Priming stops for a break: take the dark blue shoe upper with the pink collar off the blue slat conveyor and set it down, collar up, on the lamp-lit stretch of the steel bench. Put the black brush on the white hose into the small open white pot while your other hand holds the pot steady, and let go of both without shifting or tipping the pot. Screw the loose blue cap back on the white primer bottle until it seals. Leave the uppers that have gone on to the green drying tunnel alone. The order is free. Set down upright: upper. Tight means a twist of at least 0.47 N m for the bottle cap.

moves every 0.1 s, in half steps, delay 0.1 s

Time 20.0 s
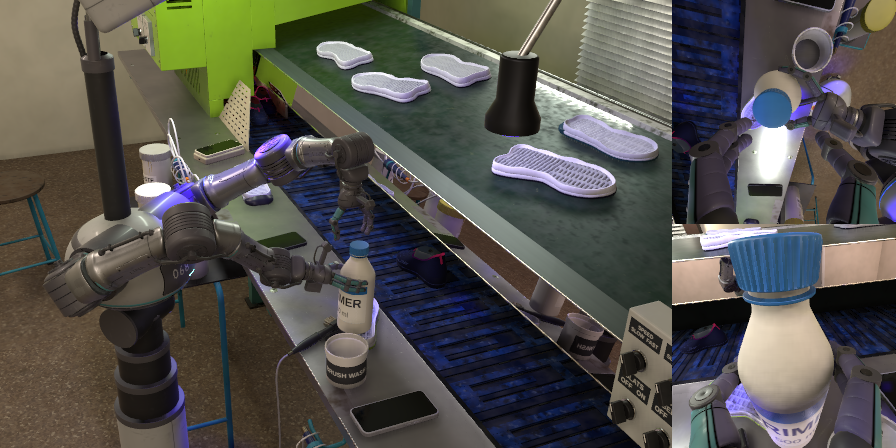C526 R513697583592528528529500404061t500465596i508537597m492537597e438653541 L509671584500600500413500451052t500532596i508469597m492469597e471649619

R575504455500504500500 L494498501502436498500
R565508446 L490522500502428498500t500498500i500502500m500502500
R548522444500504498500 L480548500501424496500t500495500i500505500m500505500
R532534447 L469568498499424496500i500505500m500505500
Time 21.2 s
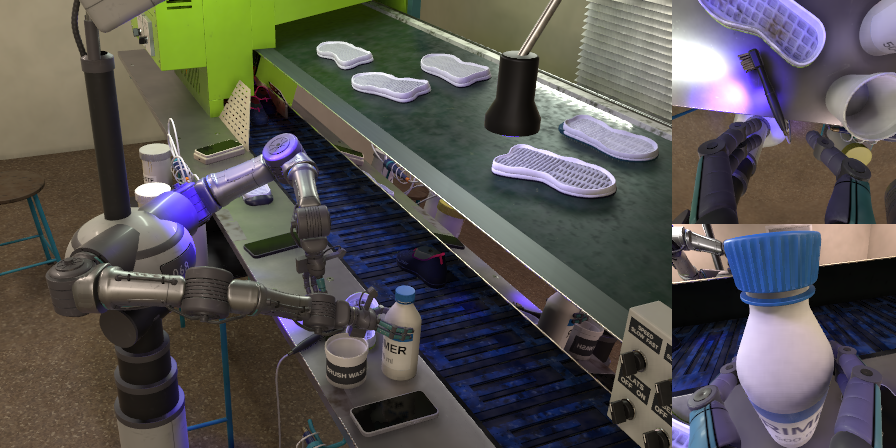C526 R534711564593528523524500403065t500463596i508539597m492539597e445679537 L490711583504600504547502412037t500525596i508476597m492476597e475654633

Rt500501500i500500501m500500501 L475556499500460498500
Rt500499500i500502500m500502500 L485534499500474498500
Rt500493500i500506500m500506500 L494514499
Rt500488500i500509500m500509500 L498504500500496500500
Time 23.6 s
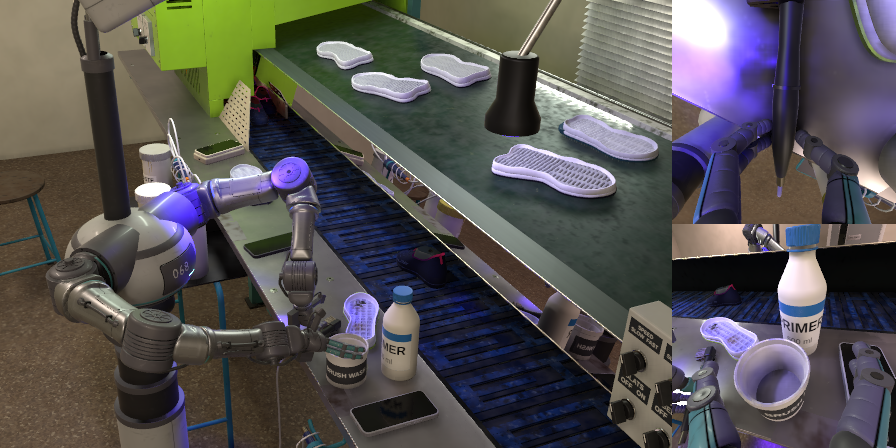C526 R503714551571536561565501424084t500441591i508557592m492557592e426682499 L486738583505600505573500432018t500515596i508486597m492486597e479664626

R471516475500472500500 Li500506500
R486506491500484500500 Lt500498499i500503499m500502499
Lt500481492i500513494m500515495
Lt500469480i500523485m500526487
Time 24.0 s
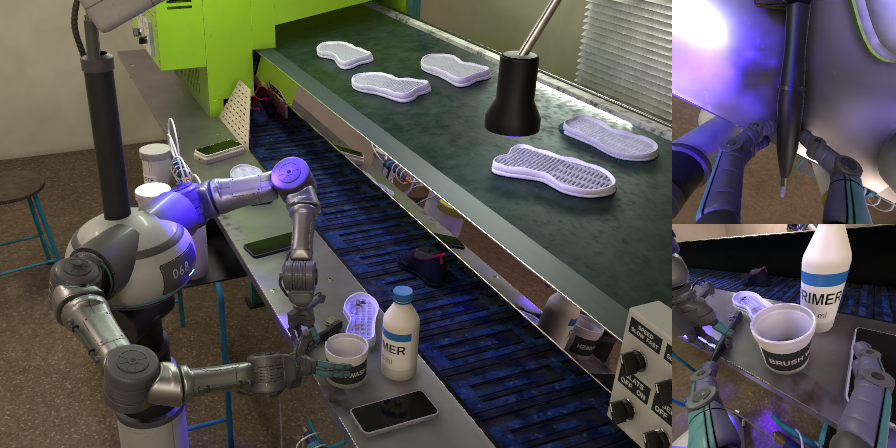C526 R496719544555537574580500440084t500442591i508558592m492559591e420694496 L486738583505600505573500432019t500517596i508490597m492484597e479664626

Lt500467472i500530478m500528483
Lt500469474m500525484
Lt500469474i500531477m500526483
Lt500469475m500527483
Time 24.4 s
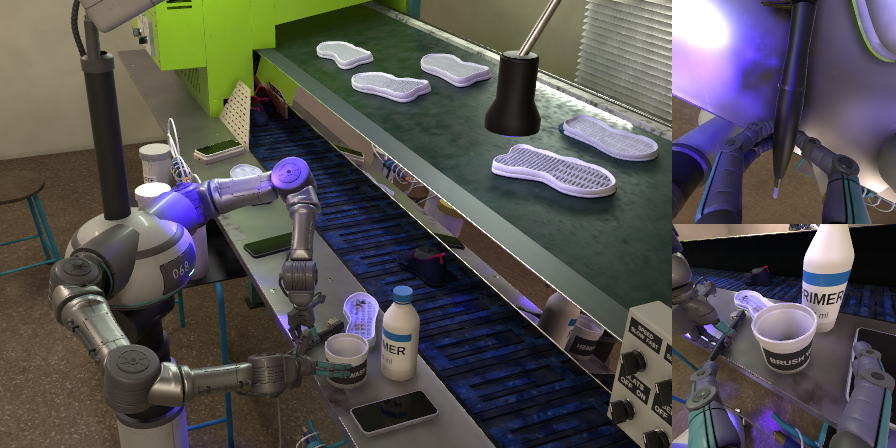C526 R496719544555537575581500441084t500442591i508558592m492558591e420694496 L486738583505600505573500432011t500512594i508490597m492489595e479664626

hold
hold
hold
hold
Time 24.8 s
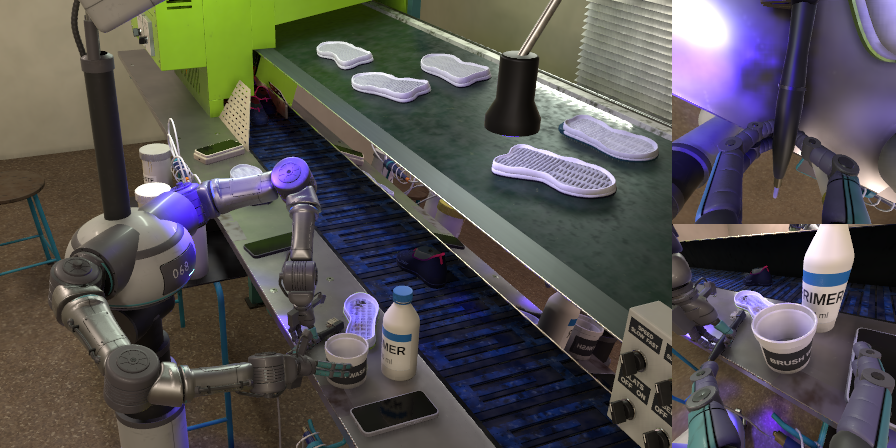C526 R496719544555537575580500441084t500442591i508558592m492558591e420694496 L486738583505600505573500432011t500512594i508490597m492489595e479664626

hold
hold
R503502504t500503502i500498501m500497502 L500488500
R508508511t500504502 L500472500498500500500
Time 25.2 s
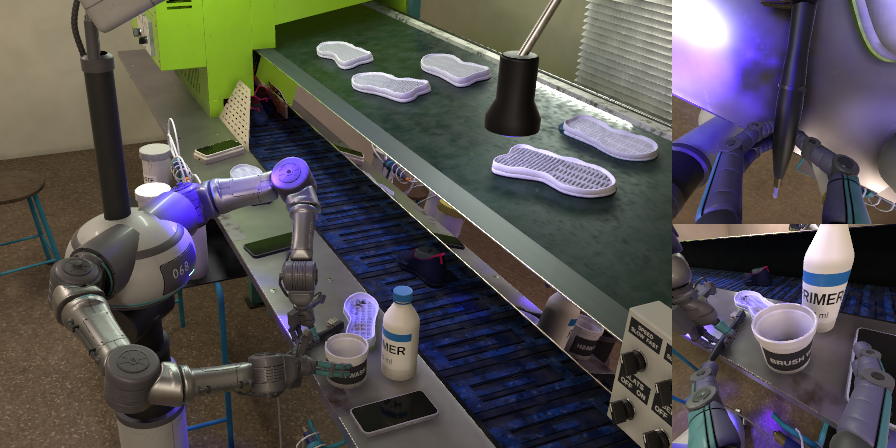C526 R496719544555537575580500441084t500442591i508558592m492558591e420694496 L486738583505600505573500432011t500512594i508490597m492489595e479664626

R514514520t500512505i500491504m500491504 L500448500493502504500
R520520529t500501500i500499501m500498501 L502428498483504507500
R525522534 L505410493470506514500
R525524536t500495498 L506402491459510520500
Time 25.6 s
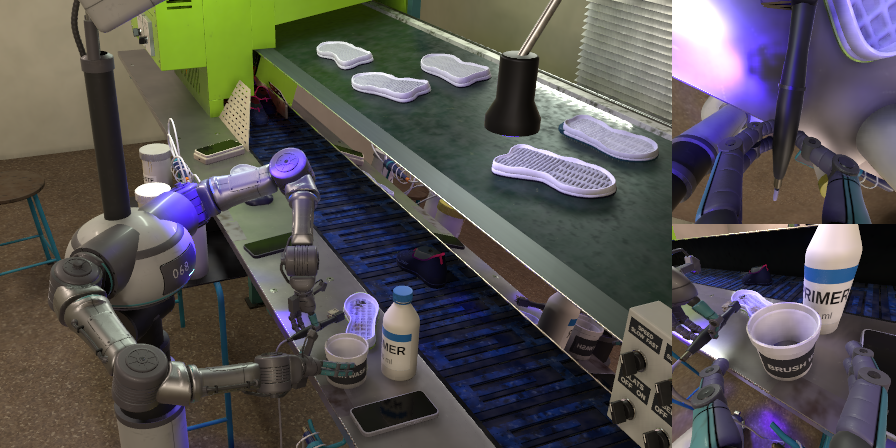C526 R499722548555538575581500441084t500449594i508553594m492553594e423695499 L486728583502600499572498431011t500512594i508490597m492489595e477660632

R525524536 L508402488448512525500
R525524534t500501501i500498501m500499501 L511404482438514527500
R522520526t500505503i500495503m500495503 L515414473434514527500
R514514520t500508503i500491503m500492503 L519426464432514526500t500469476i500531476
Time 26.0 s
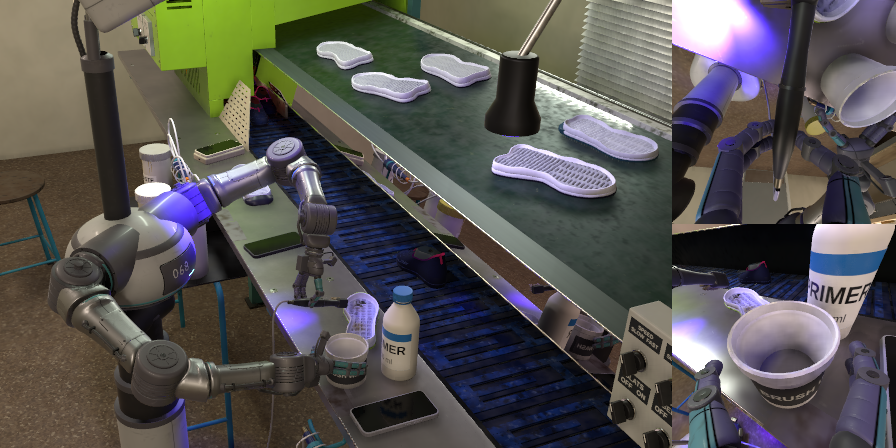C526 R504727555555537575581500441084t500445593i508555593m492554594e429699507 L487708579484592464568484428011t500512594i508490597m492489595e475660646

R508506509t500510502i500489502 L523442451431512524500
R503502504t500508501i500496501 L525454442433510522500
Ri500497500m500495500 L525470440440508518500e520558467
Rt500501502i500494501m500493501 L522482445450506514500e519566462
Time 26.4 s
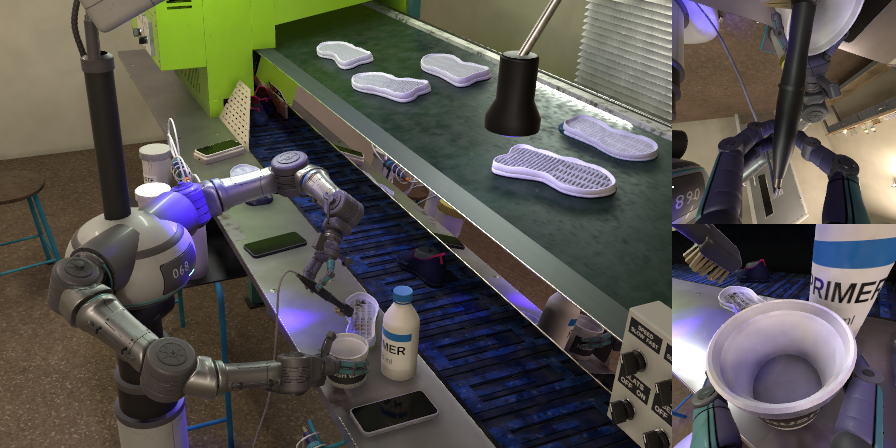C526 R506729558555538575580500441080t500455596i508545597m492547597e431700510 L492694569465560428566462436011t500512594i508490597m492489595e477669647

Rt500515505i500482502m500482502 L516492458465504509500e512556469
Rt500531503i500471500m500474501 L511496473479502506500
Rt500533502i500474500 L504498487
Rt500529501i500475499m500478500 L501500496496500501500
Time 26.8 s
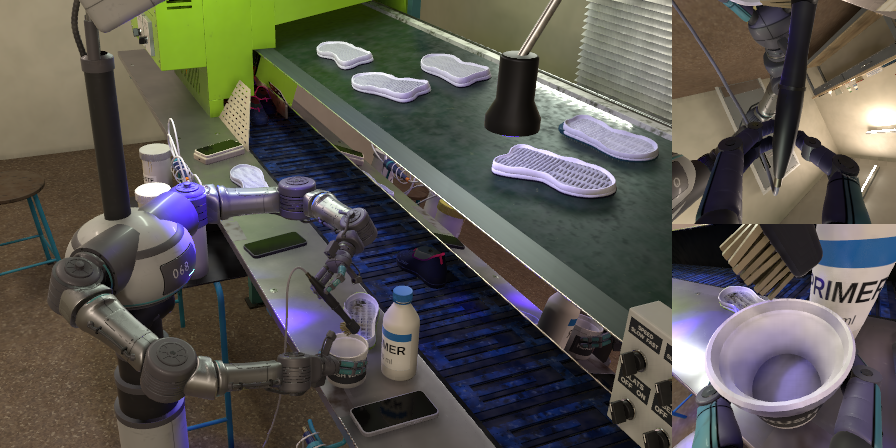C526 R506729558555537575581500441074t500456598i508541597m492541597e431700510 L495691559459535416568451446011t500512594i508490597m492489595e480680640

Rt500526502i500477500m500479501
Rt500523502i500478500m500480501
Rt500520502i500479500m500481501
Rt500519502i500480501m500482501
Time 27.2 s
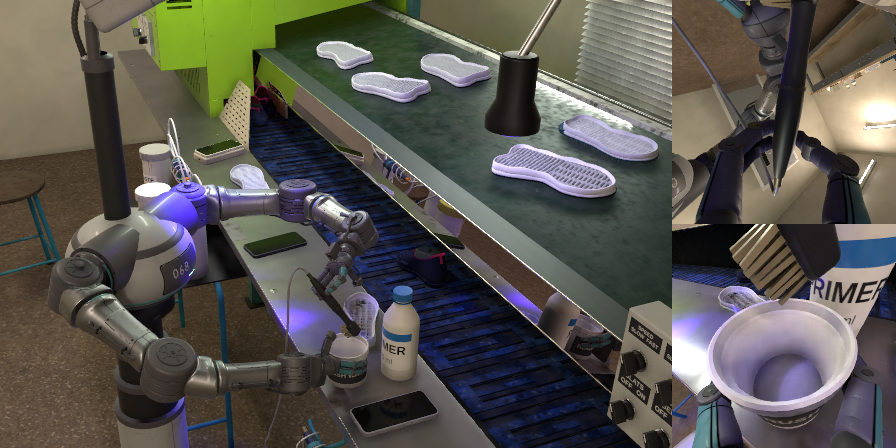C526 R506729558555538575580500441074t500457598i508542597m492542597e431700510 L496691559458533415568450447011t500512594i508490597m492489595e480681639

Rt500517502i500481501m500484501 Lt500470477i500532475m500527482
Rt500515502i500483501m500486501
Rt500513502i500485501m500487501
Rt500511502i500487501m500490501
